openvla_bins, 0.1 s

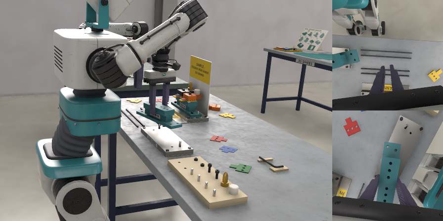R -31 -1 1584, -5 96 28, -79 14 -60, 50. L -130 -114 1787, -5 96 28, -56 -26 79, 17. Base. Camera 546, 5 -96 -28

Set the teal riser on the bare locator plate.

128 128 128 128 128 128 79 128 128 128 128 128 128 33 128 128 118
